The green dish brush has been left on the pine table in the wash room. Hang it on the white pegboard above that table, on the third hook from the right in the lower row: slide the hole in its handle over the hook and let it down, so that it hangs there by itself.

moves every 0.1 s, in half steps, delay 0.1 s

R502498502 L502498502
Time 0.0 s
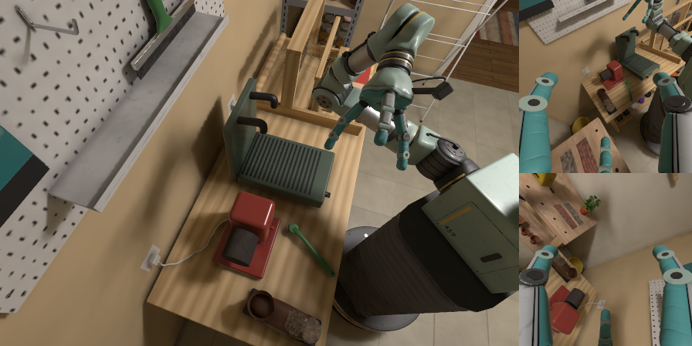C561 R551603321470541414410459512142t500418647i571541647m429541647e553641399 L602598210437548561558478578142t500582647i571459647m429459647e662636170

R502494502 L502494502
R502486502e498490498 L502486502e498488500
R502472500e498476498 L504472502e498474500
R504456500e498460498 L504456502e498458500
R504442500e498446498 L504442502e496446502
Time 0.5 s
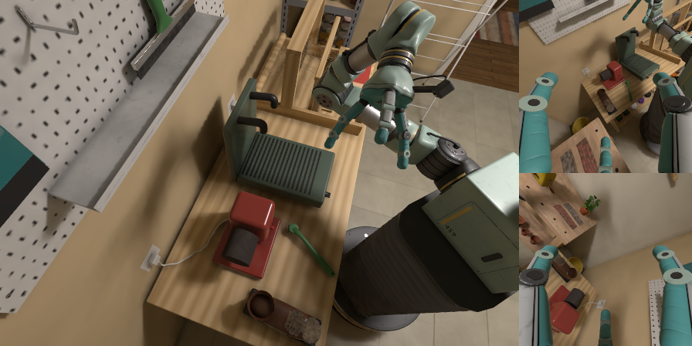C561 R551601321470541414410459512142t500418647i571541647m429541647e553640399 L602597210437548561558478578142t500582647i571459647m429459647e662634171

R504428502e500434496 L504428500e496434504
R502430502e500436496 L502430500e496434504
R502438502e498442498 L502438500e498442502
R502442500e498446498 L502442502e498444500
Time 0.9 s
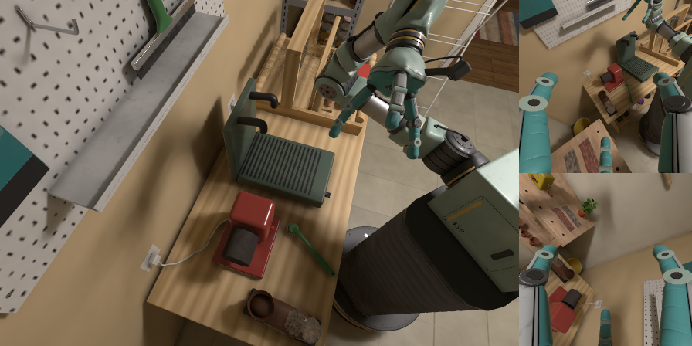C561 R551590321470541414410459512142t500418647i571541647m429541647e553627398 L602586210437548561558478578142t500582647i571459647m429459647e662622171

R502440500e498444498 L502440502e498444500
R504438500e498442498 L502440502e498442500
R504440502e498444498 L502440502e498442500
R504442502e498446500 L504442502e498444500
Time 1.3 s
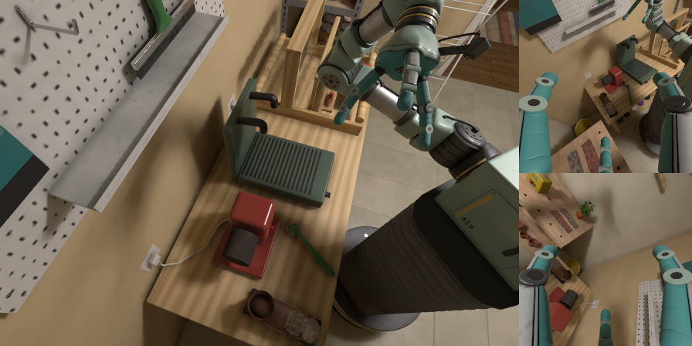C561 R551581321470541414410459512142t500418647i571541647m429541647e553618398 L602576210437548561558478578142t500582647i571459647m429459647e662613171

R502444502e498448500 L504442500e498446500
R502442502e498446500 L504442500e498446500
R502440502e498444498 L502442500e496444500
R502442500e498446498 L502442502e498446500
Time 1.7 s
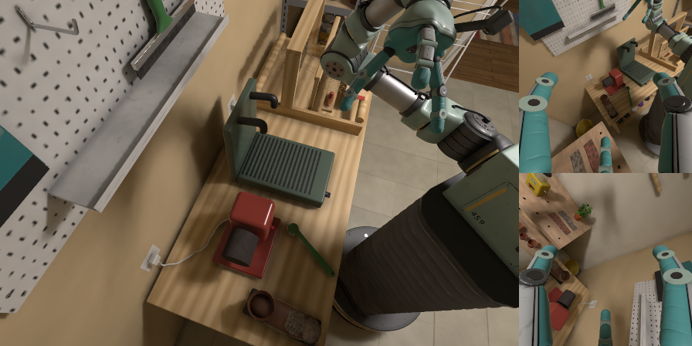C561 R551572321470541414410459512142t500418647i571541647m429541647e553609398 L602567210437548561558478578142t500582647i571459647m429459647e662604171

R504444500e498448498 L502444502e498446500
R504452500e498454500 L502452502e498454498
R504462502e498464504 L504462502e500464496
hold
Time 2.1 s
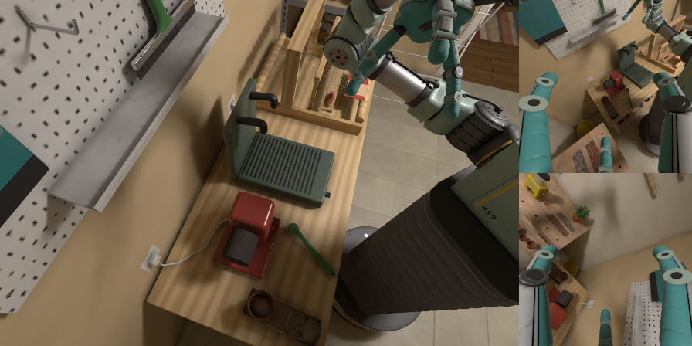C561 R551563321470541414410459512142t500418647i571541647m429541647e553601398 L602559210437548561558478578142t500582647i571459647m429459647e662596171

hold
hold
L502496500
hold
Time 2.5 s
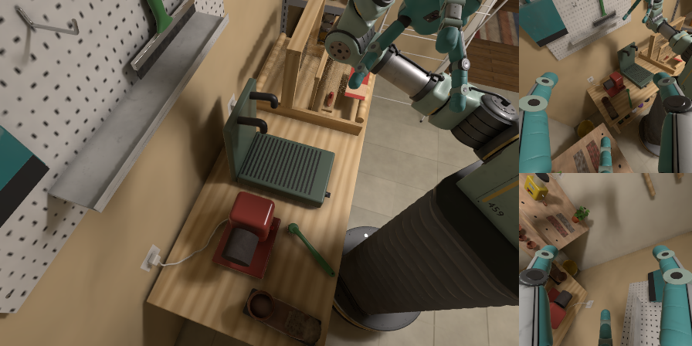C561 R551562321470541414410459512142t500418647i571541647m429541647e553600399 L602557210437548561558478578142t500582647i571459647m429459647e662595170

hold
hold
R497512518500504494500t500507500i494496500m506496500
R490530537501508486500t500512500i490494500m510494500
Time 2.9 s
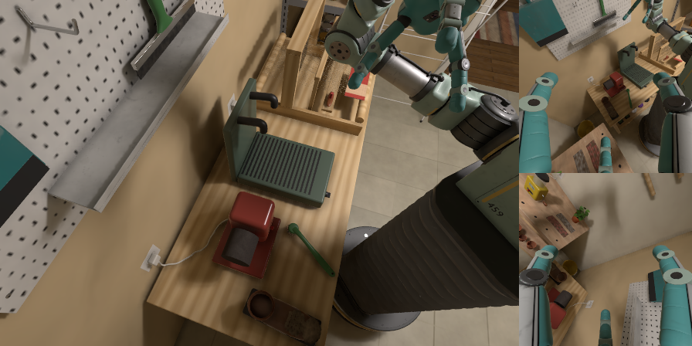C561 R551562321470541414410459512142t500418647i571541647m429541647e553600399 L602557210437548561558478578142t500582647i571459647m429459647e662595170

R478554561502512474500t500511500i490494500m510494500
R471572576502516466500t500509499i491495499m509495499
R467586584503520458500t500506500i491495500m509495500
R465596584503522452500t500505500i490495500m510495500
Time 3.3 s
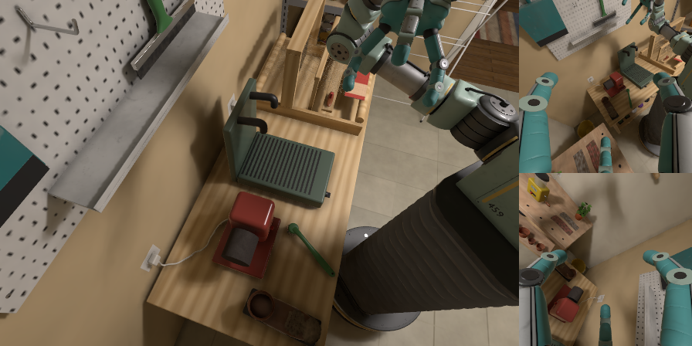C561 R546573332470546417405474520115t500433647i556532647m444532647e559609410 L602557210437548561558478578142t500582647i571459647m429459647e662595170

R461602578501524446500t500506500i490494500m510494500
R458606569500526442500t500507500i490494500m510494500
R453606553496528440500t500508500i490494500m510494500
R447604539494530439500t500508500i490494500m510494500e557536552 Le498502500
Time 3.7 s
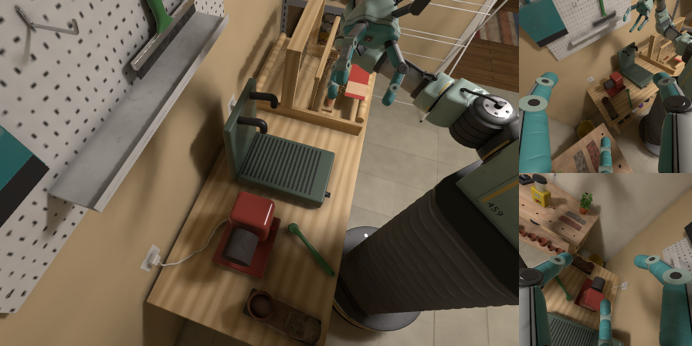C561 R539590343475555420406504533092t500441647i545526647m455526647e570618422 L602557210437548561558478578142t500582647i571459647m429459647e662595170

R443604520490530439500t500508500i491495500m509495500
R441604506486530439500t500508500i496498500m504498500
R442604494482530441500t500509500i497498500m503498500
R447606487478528440500i499500500m501500500
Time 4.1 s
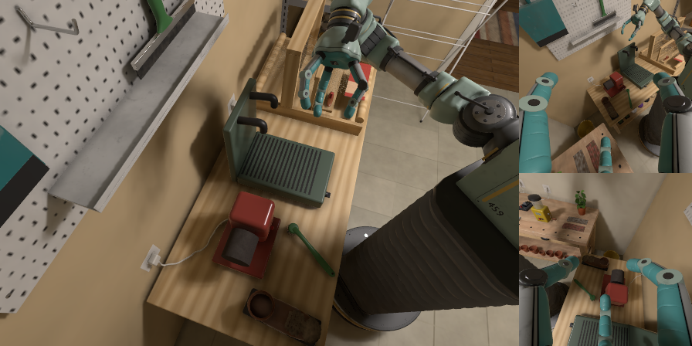C561 R529607345481556420419538546074t500451647i537522647m463522647e578621429 L602557210437548561558478578142t500582647i571459647m429459647e662595170

R457604481476528442500t500506499i489494498m511494498
R465604480474528442500t500503500i499499500m501499500e541458525
R477600481471532444500t500507499i493496498m507496498e537450520
R485598485471534444500t500502501i504502501m496502501
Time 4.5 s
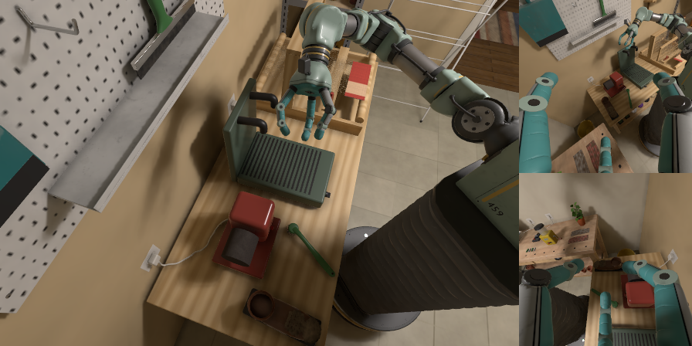C561 R523624342486550415444567548062t500458646i532519646m468519646e585616433 L602557210437548561558478578142t500582647i571459647m429459647e662595170

R495594490473536446500t500501500
R502590496473538448500
R510590503477542450500i502501500m498501500
R516588507479546451500
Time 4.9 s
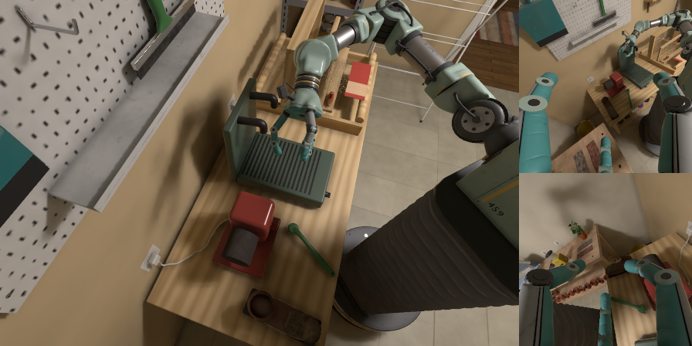C561 R522637340483542411472584546065t500459646i535520647m465520647e588611434 L602557210437548561558478578142t500582647i571459647m429459647e662595170

R519588511481546451500
R523588511483548451500
R527590510485548451500
R532592508487548451500
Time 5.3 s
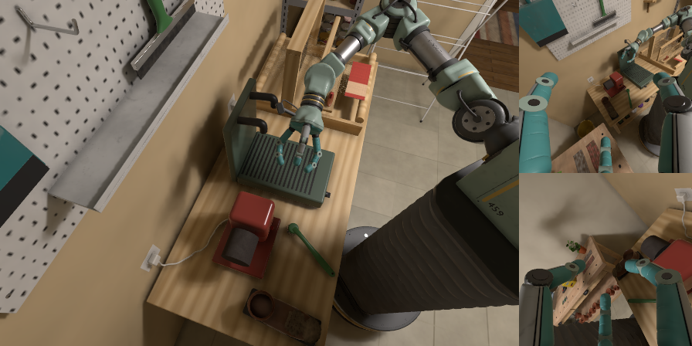C561 R524653341469539413512592537066t500459646i535520647m465520647e593608436 L602557210437548561558478578142t500582647i571459647m429459647e662595170

R534592504489548451500
R534592498489548451500
R535590492489548451500
R535588488489548451500
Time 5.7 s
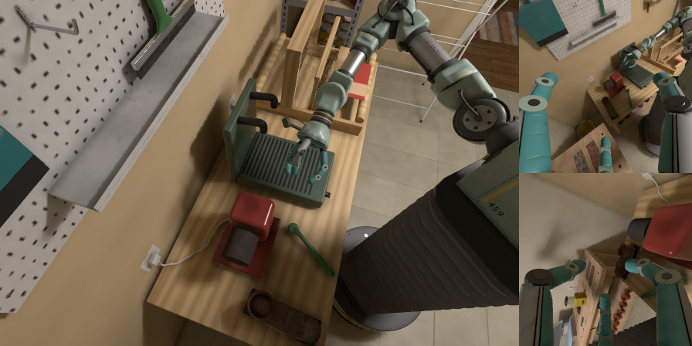C561 R529668341458543420545586523066t500459646i535520647m465520647e594611437 L602557210437548561558478578142t500582647i571459647m429459647e662595170

R533584484489550451500
R531580480487550451500
R529578480487550451500
R527574480489550451500
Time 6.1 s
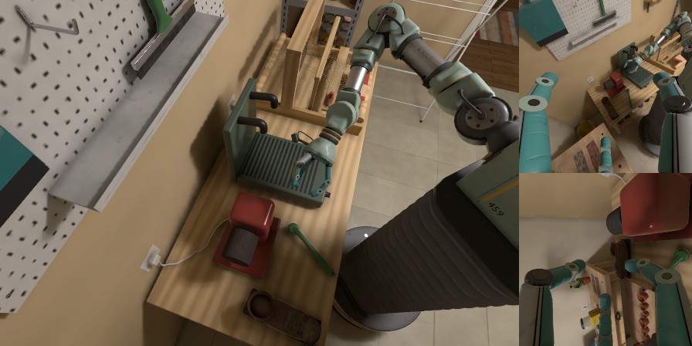C561 R532680339451549428568574504066t500459646i535520647m465520647e591616436 L602557210437548561558478578142t500582647i571459647m429459647e662595170

R523572481489548451500
R521570481491548451500
R517568483493548449500
R517566485495546450500
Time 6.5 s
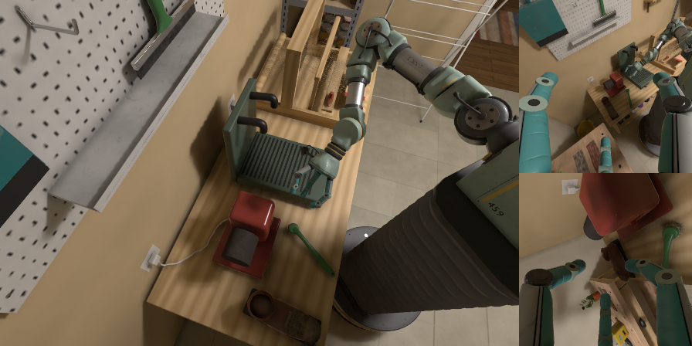C561 R536694336448561440584549477066t500459646i535520647m465520647e583627432 L602557210437548561558478578142t500582647i571459647m429459647e662595170

R515564487495544448500
R513564489497544446500
R509564491499542444500
R507562490502540442500
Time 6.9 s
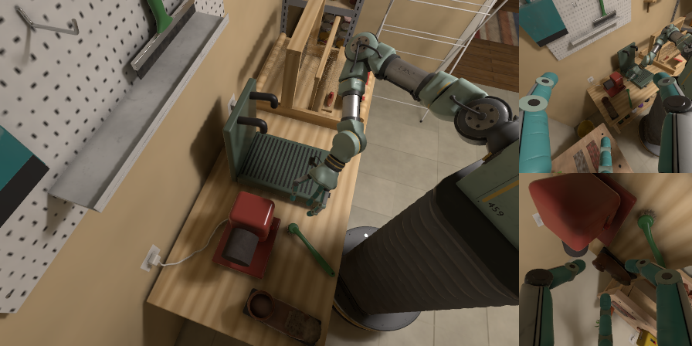C561 R538705334455574451586523455066t500459646i535520647m465520647e577634427 L602557210437548561558478578142t500582647i571459647m429459647e662595170

R502560492502538442500
R500558492502538442500
R497554492502538442500
R493552490504538442500
